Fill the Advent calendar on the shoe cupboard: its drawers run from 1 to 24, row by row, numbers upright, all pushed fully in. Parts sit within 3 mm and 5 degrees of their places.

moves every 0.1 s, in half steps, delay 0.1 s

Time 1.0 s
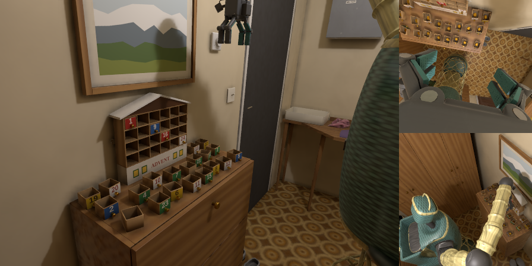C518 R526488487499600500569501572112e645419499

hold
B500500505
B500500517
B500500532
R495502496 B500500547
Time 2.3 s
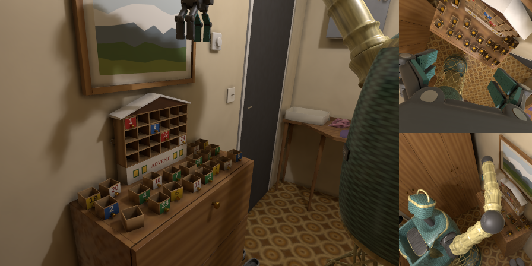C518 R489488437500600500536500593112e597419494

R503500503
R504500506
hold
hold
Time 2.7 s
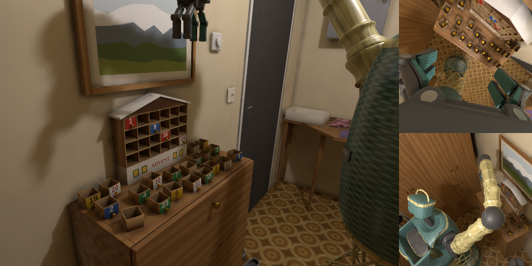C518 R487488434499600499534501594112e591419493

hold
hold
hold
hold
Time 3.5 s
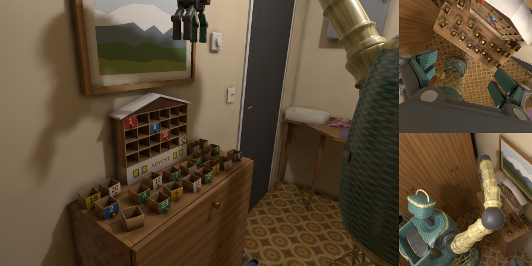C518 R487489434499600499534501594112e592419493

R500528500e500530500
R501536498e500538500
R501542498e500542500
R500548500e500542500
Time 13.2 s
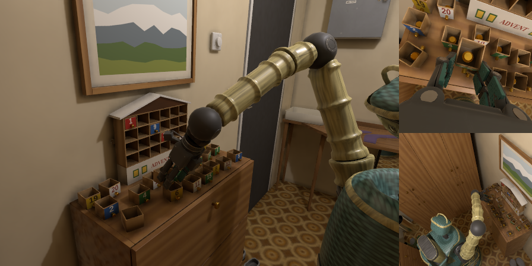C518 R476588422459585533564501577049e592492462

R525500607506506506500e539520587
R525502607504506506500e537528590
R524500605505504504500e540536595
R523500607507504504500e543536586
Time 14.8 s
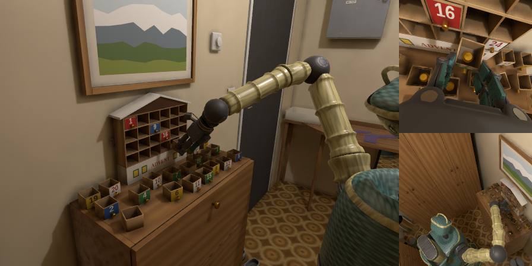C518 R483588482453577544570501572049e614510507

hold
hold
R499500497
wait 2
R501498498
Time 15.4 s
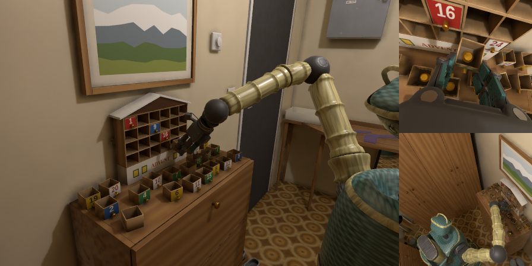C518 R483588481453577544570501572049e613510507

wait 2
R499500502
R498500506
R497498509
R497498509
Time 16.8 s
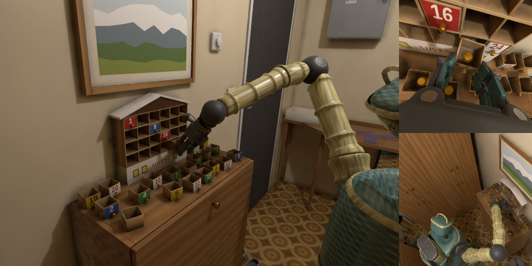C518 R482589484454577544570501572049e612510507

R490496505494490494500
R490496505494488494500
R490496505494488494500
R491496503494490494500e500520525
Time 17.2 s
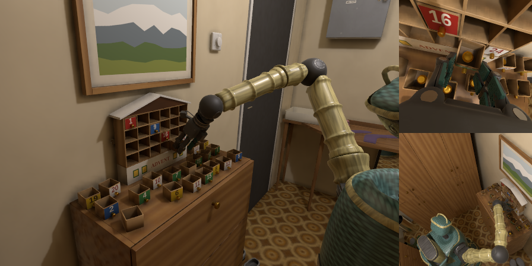C518 R481588485456581539566500575049e612512510

R490496505493490496500
R492496506493490496500
R492494506495490496500
R492494504496492494500
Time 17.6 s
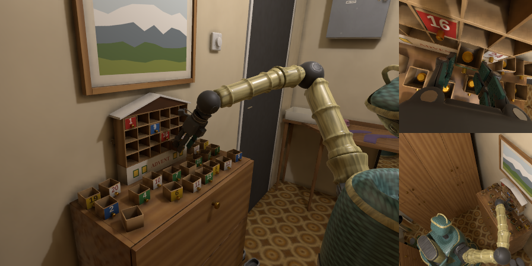C518 R480587487458585533562500579049e612516514

R492496504
R490496505
R488498504
R488498504
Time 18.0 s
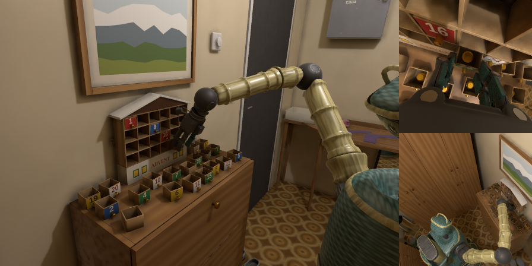C518 R478586489460587530560500580049e611517515

R491500503
R493498502
hold
hold
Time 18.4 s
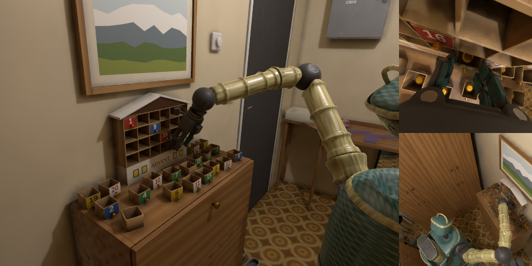C518 R476586490460587530559500580049e610517515

R499498497500498500512
hold
hold
hold
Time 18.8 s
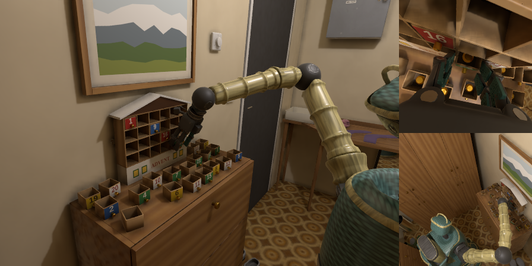C518 R476586490460587530559500581061e610517515

hold
R514504490499500502500
R529508476
R531508477e520500504
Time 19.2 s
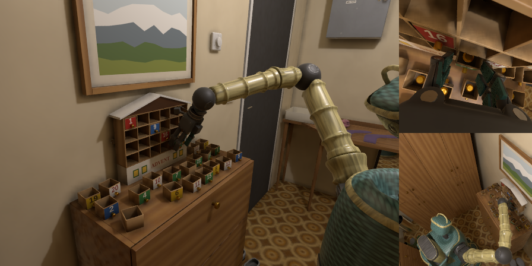C518 R477587489459587529559500581061e611517515

R520506485
hold
hold
R501498496498500499468
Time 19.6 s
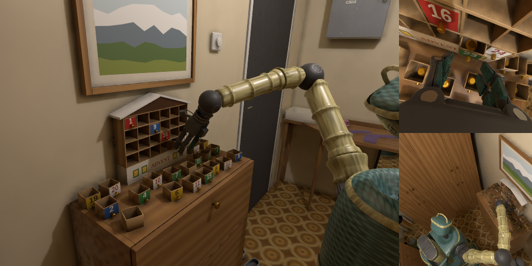C518 R482588486459586529559501581061e614517516

hold
R500500500500500500500
hold
hold
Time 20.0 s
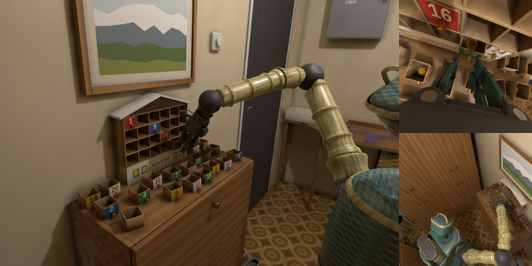C518 R482588486459587529559501581029e614517516

R492498506
R480498515
R473500518
R473502516
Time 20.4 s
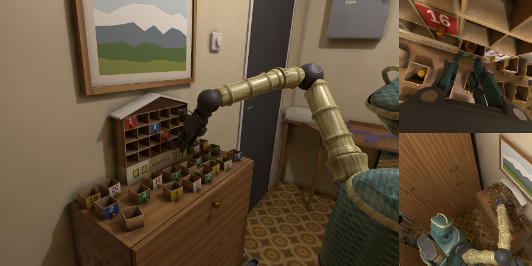C518 R480588487459587529559501581029e613517516

R481500513
R489500509e492506506
hold
R494500506
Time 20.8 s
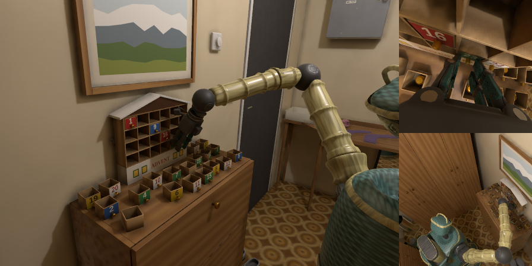C518 R476588490460587529559501581029e610518516

hold
hold
R503500497
R518500489
R546500482
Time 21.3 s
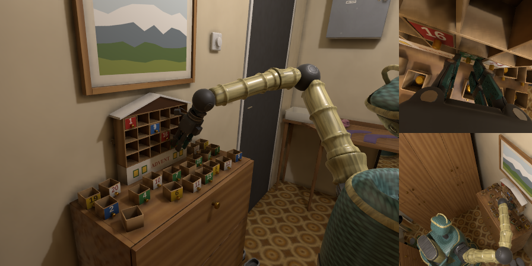C518 R477588489459587529559501581029e610518516

R572500480502502501533e556500510
R591504492500506500500e568526537
R602508504498508499500e572566570
R605508514499508497500e570596588
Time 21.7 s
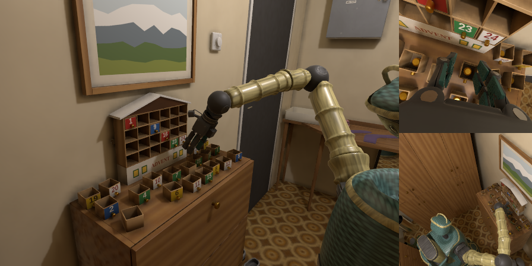C518 R493589487459586530561501579059e621520520

R606508516501508498500e563612590
R606508516501508498500e559618583
R608510517501508498500e556622573
R606510518501508498500e558610555
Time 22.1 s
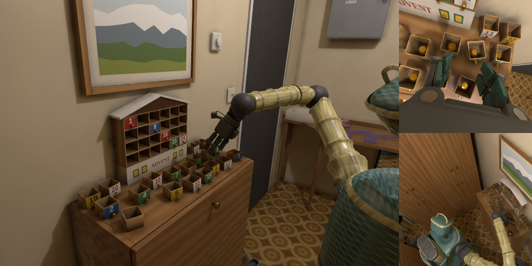C518 R516590490461586532565501576062e635542538

R603508520501508498500e566588535
R598506516501508498500e564576523
R589506513501508496500e549574523
R570506511499506496500e537564516
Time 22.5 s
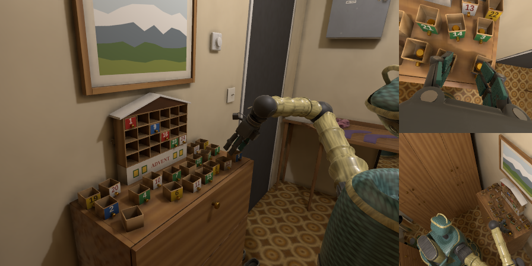C518 R538592494462586534569501572062e649563548

R556506510499506497500
R540502505501504498500
R525500502
R510500501501502498500
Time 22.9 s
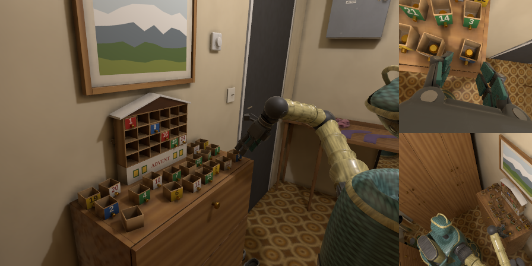C518 R549593496464586535571501570062e657575550

hold
hold
hold
R498512499
R497524503
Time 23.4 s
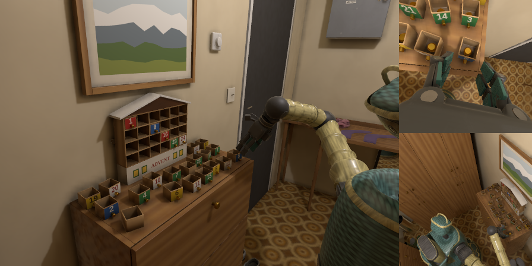C518 R549593496465587536572500570062e658576550

R491538508500498500500
R487546513
R484542516500498500500
R484528516
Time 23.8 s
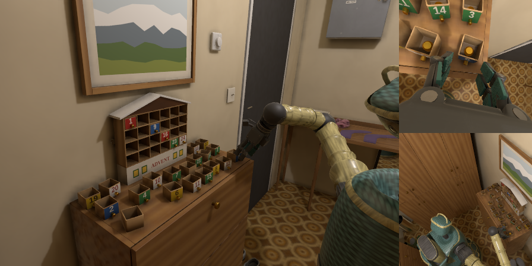C518 R548601498465587535571500570062e658580551

R487514513
R491506508
R494500504
hold
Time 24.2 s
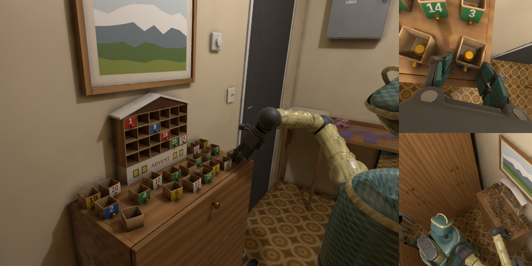C518 R545605501464587535571500571062e658582552

hold
R501500498500500500475
hold
hold
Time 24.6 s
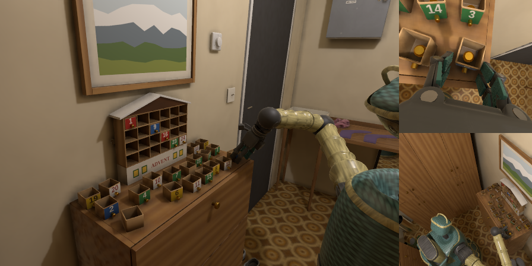C518 R545605501464587535571500571059e658582552

hold
hold
hold
R498486499
R496472499
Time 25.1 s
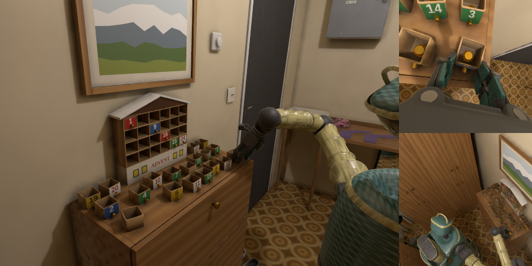C518 R545605501464587535571500571049e658582552

R485450493502500501500
R473436487
R453428478503500503500
R437428473504500506500e441418480
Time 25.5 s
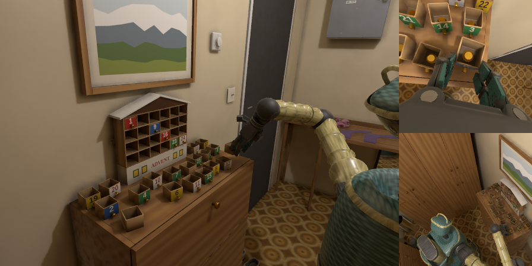C518 R540594500464586536571500571049e655574550

R424432468504498506500
R418438467504498506500
R418440467506500506500
R419442465506500508500
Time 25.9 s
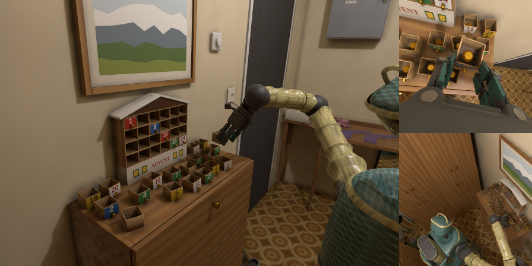C518 R524579493461584538570500571049e641555545

R419442465506498508500
R418442467506498508500e433442461
R418442467e431448460
R418444468504500506500e434450459
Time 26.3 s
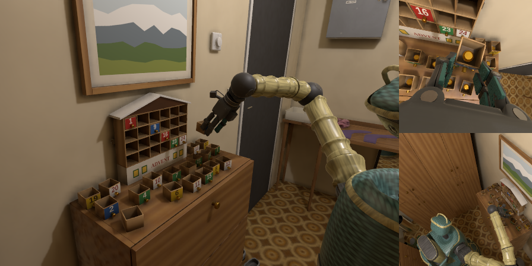C518 R506567485457580541570500571049e626539536

R425448473506498508500
R431454479506498508500
R442466491
R452476499
